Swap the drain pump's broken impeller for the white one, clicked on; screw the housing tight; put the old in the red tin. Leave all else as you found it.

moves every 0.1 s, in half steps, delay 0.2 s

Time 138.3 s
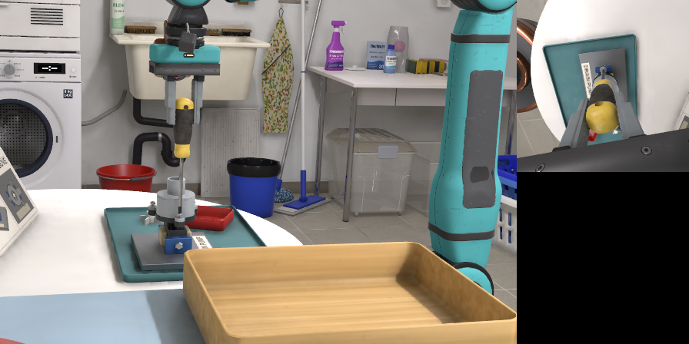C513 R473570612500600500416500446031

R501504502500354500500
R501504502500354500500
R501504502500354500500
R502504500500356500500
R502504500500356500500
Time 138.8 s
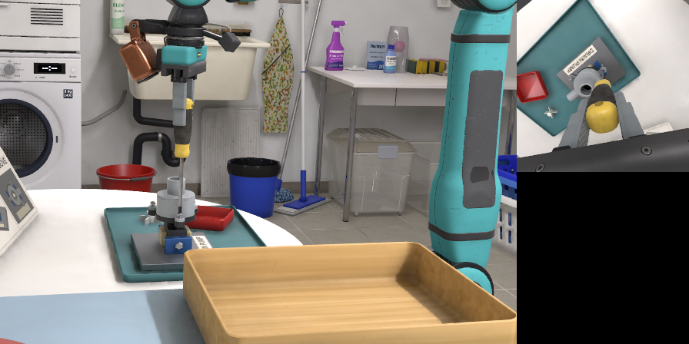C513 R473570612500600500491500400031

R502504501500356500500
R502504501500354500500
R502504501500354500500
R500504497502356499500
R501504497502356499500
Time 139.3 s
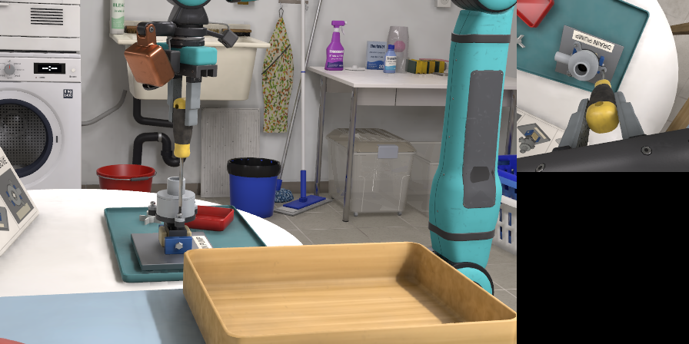C513 R473570612499600500585501448031

R499504502500356498500
R500504500500354498500
R504504501500354500500
R502504501500354500500
R503504499500356500500
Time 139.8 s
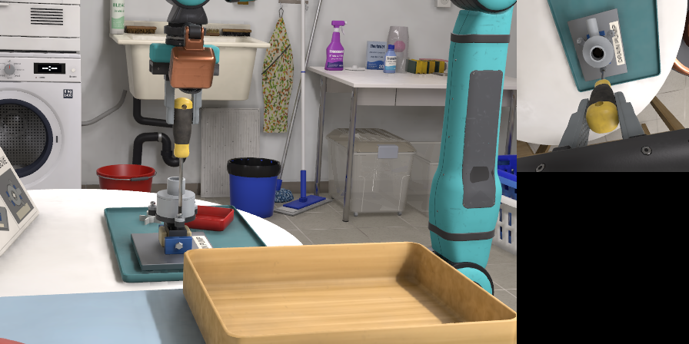C513 R473570612500600500589500545031

R501504501500356500500
R501504502500372500500
R503504501500414500500
R502504502500456500500
hold
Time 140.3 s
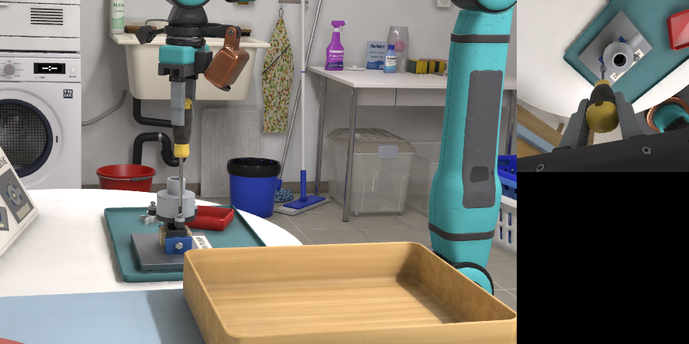C513 R473570612500600499514501599031

hold
hold
R502500500
R502494500
R504486500500510498500
R512480500500526496500
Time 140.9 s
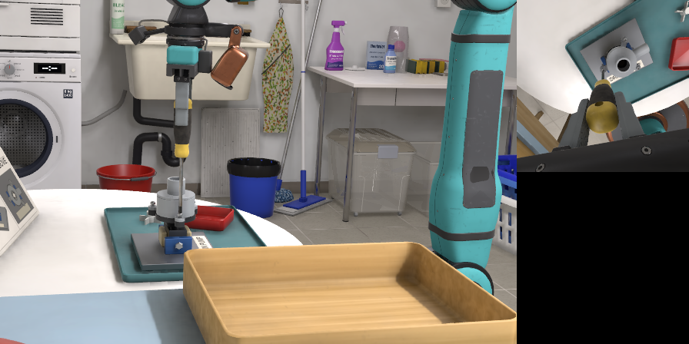C513 R473570612500600499502501600031

R520486501498554486500
R529502506494580476500
R531528518487596464500
R541546530478602458500
R553564547468600457500
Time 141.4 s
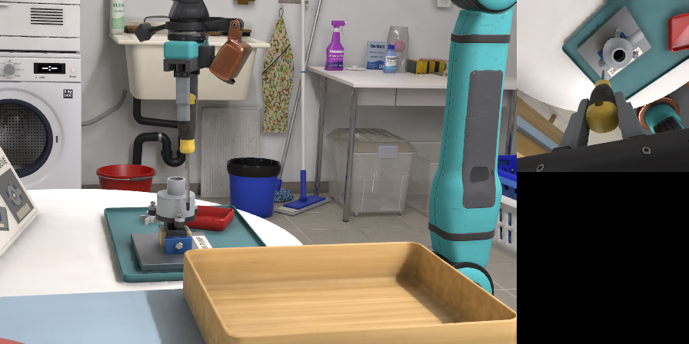C513 R476569612507600497533501594031

R563572555463596460500
R569578559459586467500
R568580555460574473500
R564582551461560478500
R556576544466546484500
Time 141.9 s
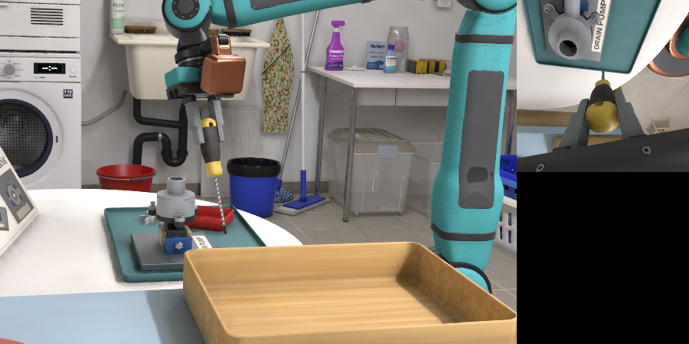C513 R486581620522592466582501557031

R541564535472530490500
R523544523481516493500
R514526515489508496500
hold
hold
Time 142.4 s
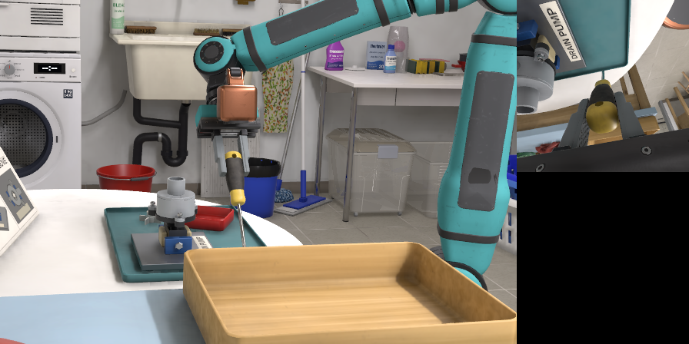C513 R496596629517577439596500527031

hold
hold
R500504500
R500512500
R498526508
R498538516
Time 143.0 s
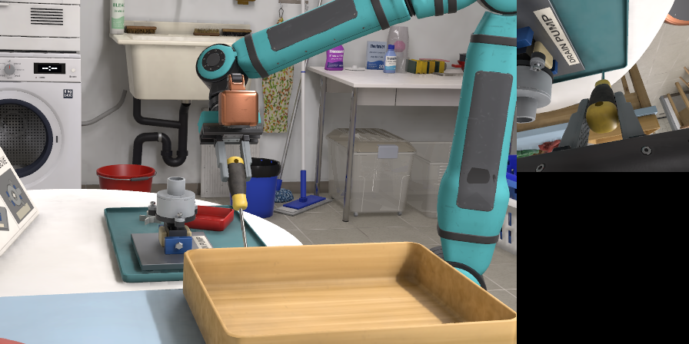C513 R497597630517576438596500526031

R491546526502498501500
R489554539
R488566542
R488574542
R491574539
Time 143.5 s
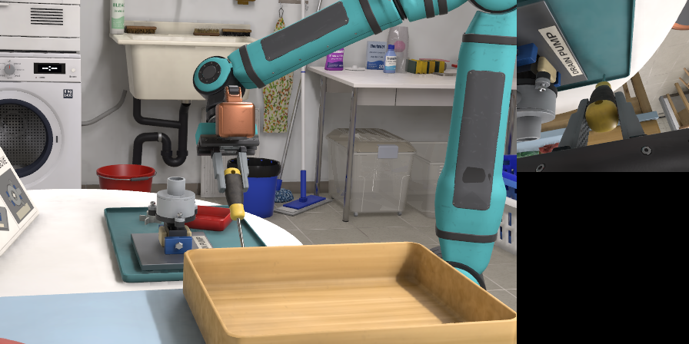C513 R495606635518576437596500527032

R492574535
R494572527
R496568522
R498560514
R499550510
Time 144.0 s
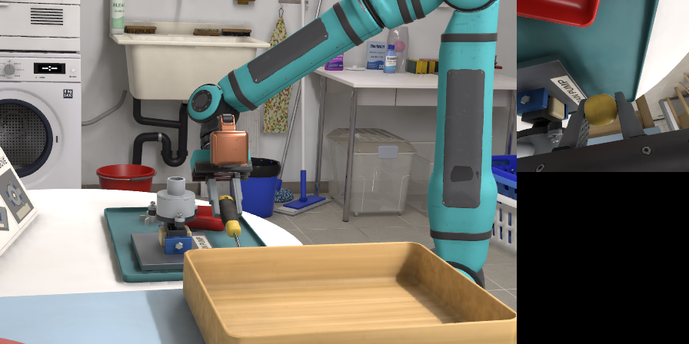C513 R493619642518576437596500527032

R500536506
R501526502
hold
hold
hold
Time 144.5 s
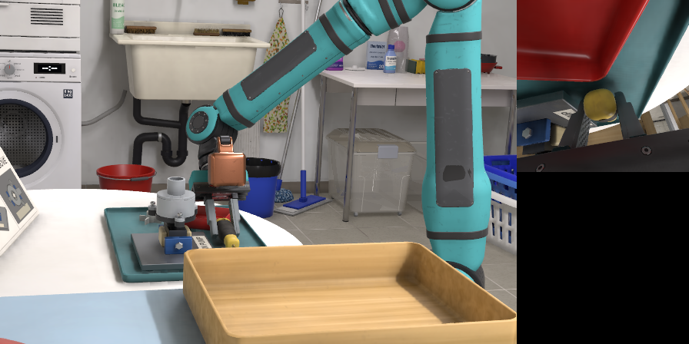C513 R492629644518576437596500527032

hold
hold
R502498501501500502515
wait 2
R502498501502500501500
hold
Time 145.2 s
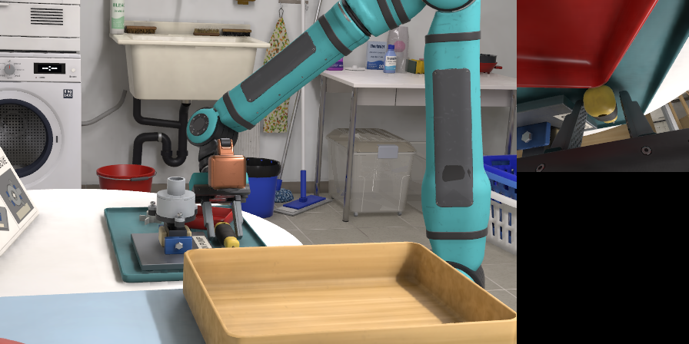C513 R492630644517576438596500527046

hold
R501492504
R499482512500502500500
R493464523500506500500
R489446530500516500500
R485430525500534500500
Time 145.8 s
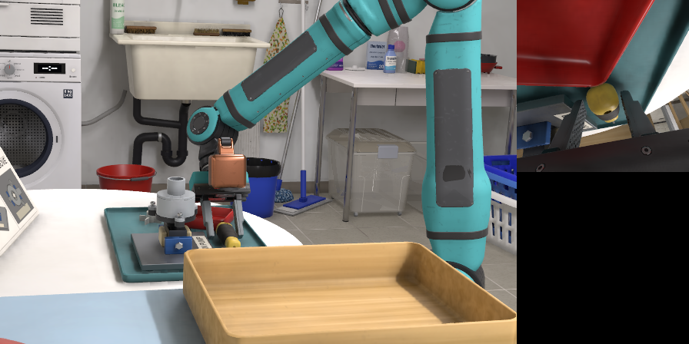C513 R492629645517577438596500527046

R482422514500554500500
R479418492498574502500
R479416473498588502500
R478418460498596502500
R480420450498598502503
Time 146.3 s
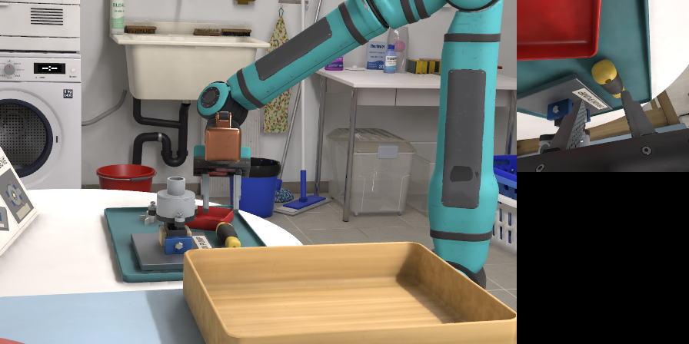C513 R489616649501577436600500501046

R479424443497598503500
R482428440497598503500
R483438443498588504500
R486446450498578504500
R485456455499568504500
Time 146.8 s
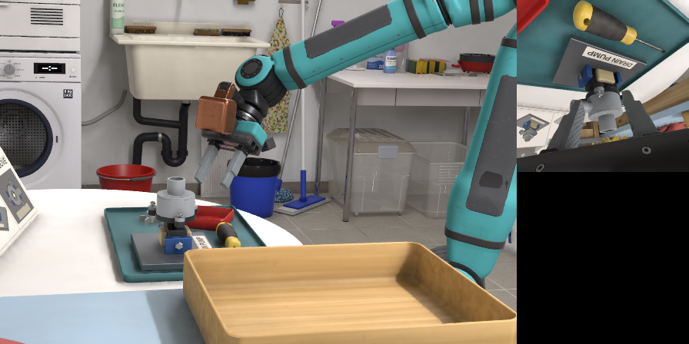C513 R484601639460576449579500438049

R484466459499558504500
R484474461500552504500
R483478464498546504500
R482484466498540504500
R483488472499530504500
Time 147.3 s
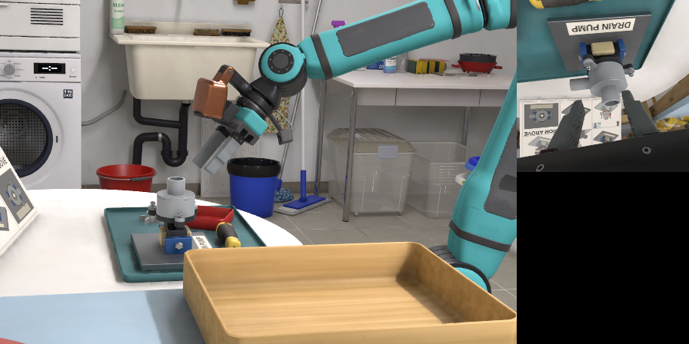C513 R481593630440575474541500409049

R486494479499520502500
hold
hold
hold
hold
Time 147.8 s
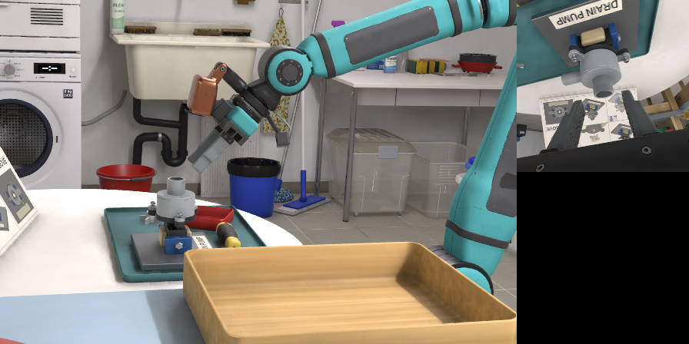C513 R477591625435574486521500402049

hold
R496506499
R486516497
R473530494
R462542494
R462542494
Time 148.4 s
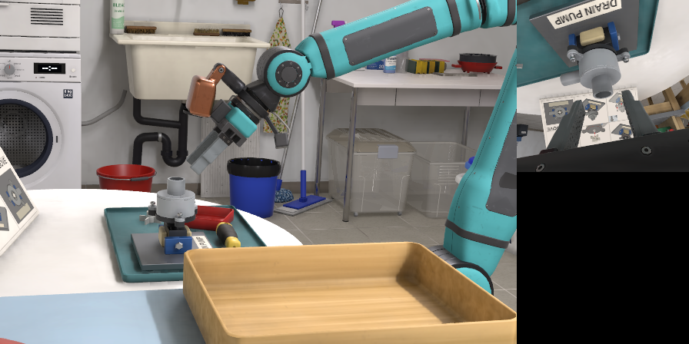C513 R476592624435574486521500402049

R468538495
R478526495
R486516497
R492508498
hold
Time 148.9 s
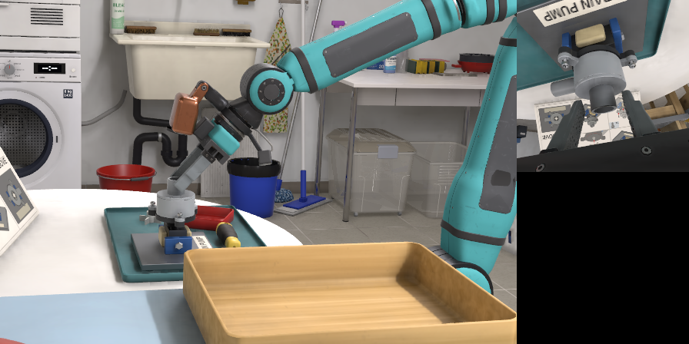C513 R469600623435574486521500402049

hold
hold
R502498500498500502460
R502498500498500500460
R502498500500500500461
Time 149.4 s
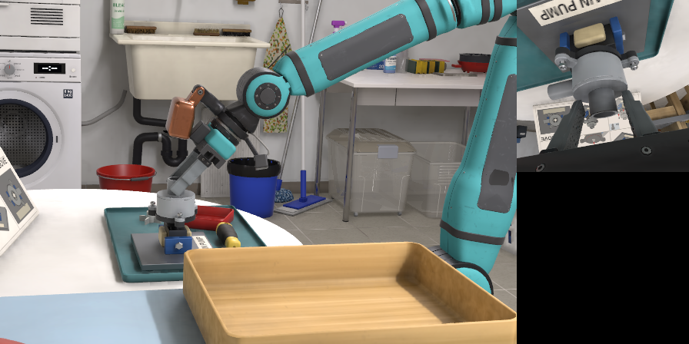C513 R468601623435574486521500402039

hold
hold
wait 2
R502492500
R502486500
R502480500
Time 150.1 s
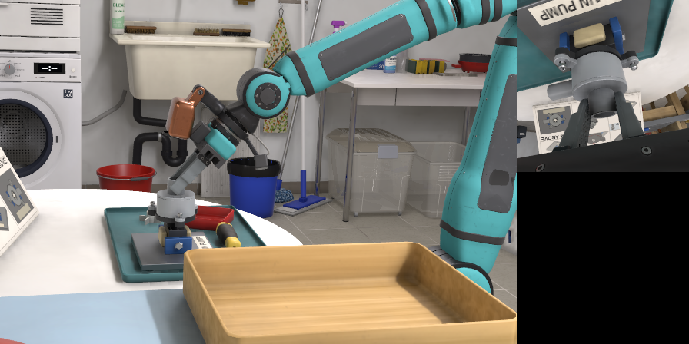C513 R468601623435574486521500402031

R502478500
hold
hold
hold
hold
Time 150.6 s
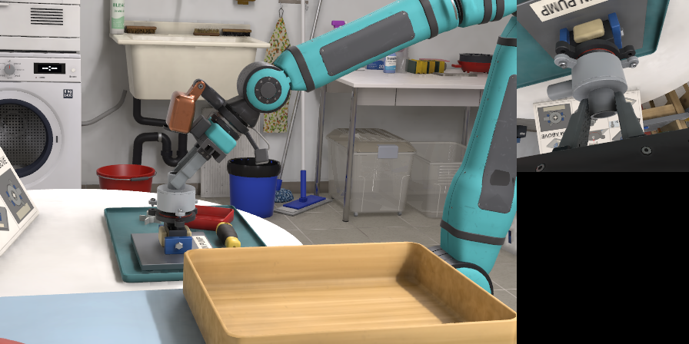C513 R468598623435574486521500402031

R502490500
R502480498
R503464495
R504452489
R507452469
R511462447
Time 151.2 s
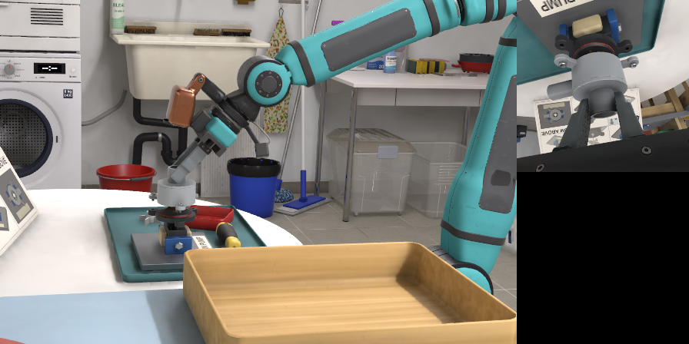C513 R468595622435574486521500402031

R516484424
R520504406
R519522398
R520534394
R520544394
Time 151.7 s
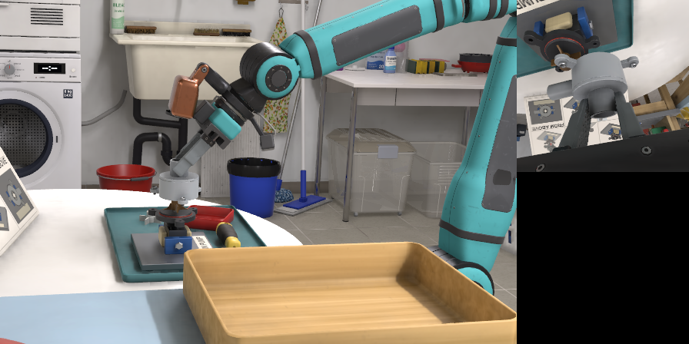C513 R471591607434574487520501402031

R522552394
R522558396
R520564402
R519570408
R517576418
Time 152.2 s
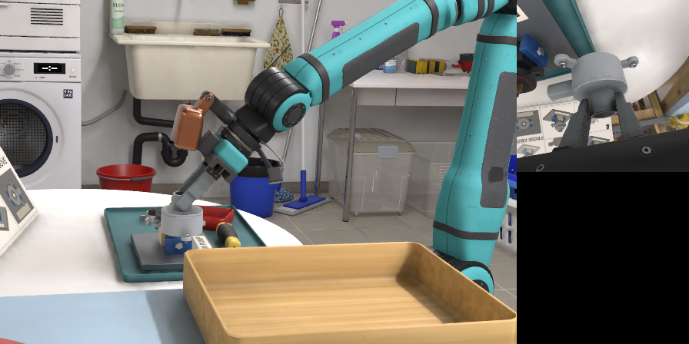C513 R474601588434574487520501402031

R514578433
R512574451
R508564471
R505548485
R503532495
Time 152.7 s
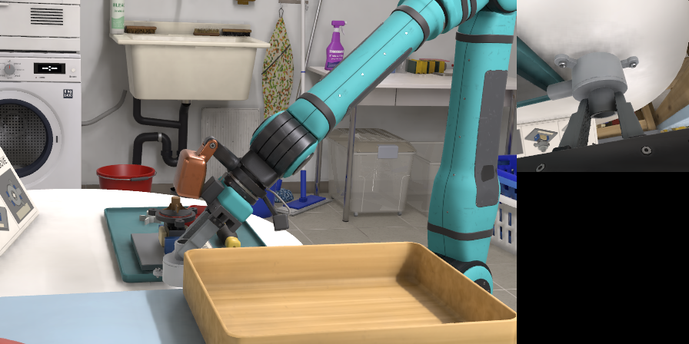C513 R477616573434574487521501402031

R502520498
hold
hold
hold
R502498502500500500500
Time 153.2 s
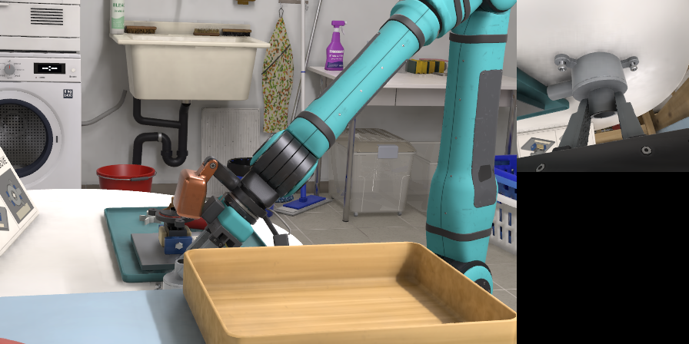C513 R477622572434574486521500402031

hold
hold
hold
R500498500500500500518
hold
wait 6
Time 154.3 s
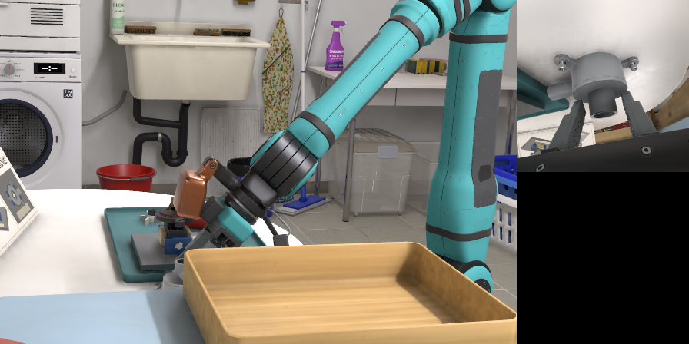C513 R477622572434574486521500402049

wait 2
R507490504
R517480506
R532460511
R544442522500502500496
R548426543500506500500
R546420565500510500496
R533420590500514500500
